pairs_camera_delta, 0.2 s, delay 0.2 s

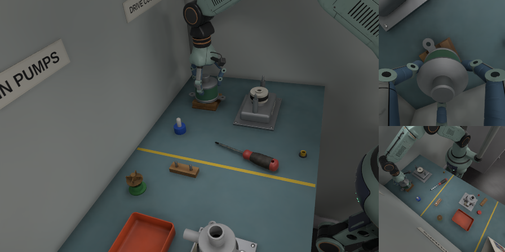R 59 -147 1014, 12 78 62, -98 18 -5, 74, tips 0 -44 146, 40 23 146, -38 21 146. Base. Camera 1473, -11 -78 -62

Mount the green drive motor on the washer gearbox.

position x=-2 y=-55 z=-48 rotation rx=+2.1 ry=+3.1 rz=+4.7 grip=-15 thumb thumb_x=+0 thumb_y=+28 thumb_z=-8 index index_x=-37 index_y=-22 index_z=-15 middle middle_x=+34 middle_y=-19 middle_z=-14 | base forward=+0 left=+0 turn_left=+0.0
